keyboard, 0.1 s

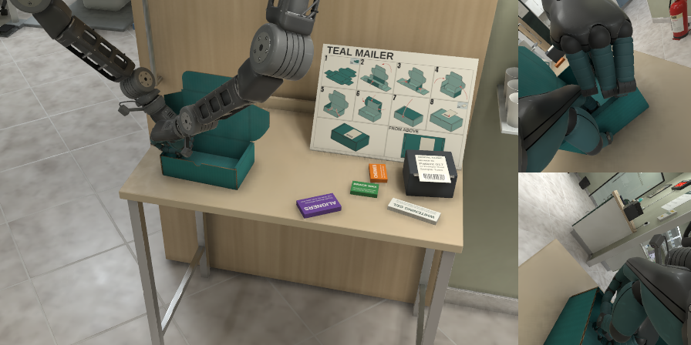R -251 944 1392, 2 90 43, -94 -13 33, 0, tips 17 39 106, 20 50 106, 6 43 69, -10 42 61. L -246 987 1448, -2 100 8, -92 -5 39, 4, tips 17 -41 122, 21 -60 124, 4 -60 124, -12 -59 121. Base. Camera 1807, -1 59 81, 100 1 0

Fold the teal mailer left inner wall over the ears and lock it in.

R> f2 L> x4
